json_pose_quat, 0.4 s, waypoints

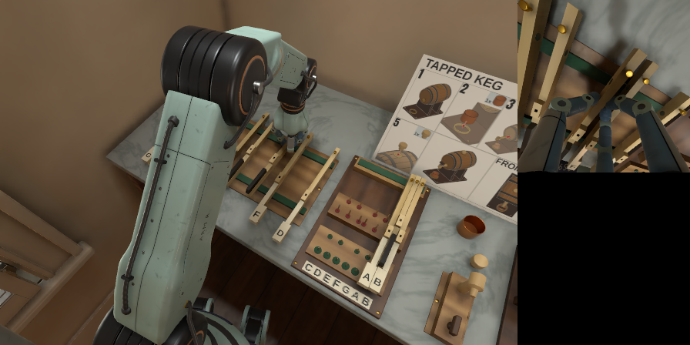R 507 -140 36, -1 0 -100, -38 -92 0, 6, tips 0 -15 146, 5 7 143, -6 7 144. Base. Camera -52 -169 743, 54 12 -84, 17 -98 -2
{"arm": {"position": [0.507, -0.140, 0.036], "rotation": [0.001, -0.981, 0.195, 0.003], "gripper": 0.006, "thumb": [0.000, -0.015, 0.146], "index": [0.005, 0.007, 0.143], "middle": [-0.006, 0.007, 0.144]}, "base": [0.000, 0.000, 0.000]}

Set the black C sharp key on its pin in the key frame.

{"arm": {"position": [0.507, -0.140, 0.067], "rotation": [0.001, -0.981, 0.195, 0.004], "gripper": 0.013, "thumb": [0.000, 0.010, 0.131], "index": [-0.014, -0.008, 0.127], "middle": [0.015, -0.009, 0.126]}}
